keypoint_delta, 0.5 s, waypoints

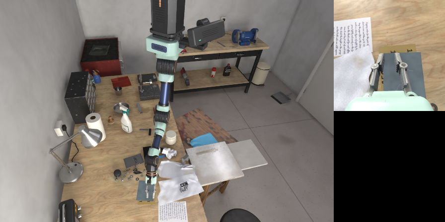R -88 1301 597, -3 75 -66, -100 0 4, 26. Base. Camera 1334, 1 68 74, 100 -1 0

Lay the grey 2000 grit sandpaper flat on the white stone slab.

R495509500501500501501500500 B500500500
